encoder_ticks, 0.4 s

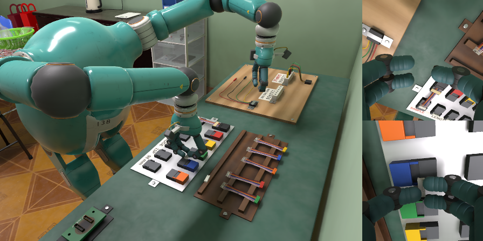R joints 125 40 -94 104 98 -73 -94, 446 5 25, 1 -1 -100, -100 -3 -1, 2, tips 0 -10 128, 12 9 130, -12 9 130. L joints 124 86 -91 99 -74 86 -21, 519 328 128, 0 -1 -100, 53 -85 1, 18, tips 0 18 129, 12 -17 131, -12 -17 131. Torso joints 382. Base. Camera 804 -480 532, -52 67 -54, 81 59 -4
3471,2508,982,3229,3168,1218,979,2,0,-10,128,12,9,130,-12,9,130,3458,3032,1008,3171,1211,3027,1811,18,0,18,129,12,-17,131,-12,-17,131,382,0,0,2048

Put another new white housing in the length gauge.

3498,2544,962,3438,3129,1252,1135,0,0,-8,127,12,8,129,-12,7,129,3461,3033,1009,3171,1211,3030,1811,18,0,18,129,12,-17,131,-12,-17,131,380,0,0,2048
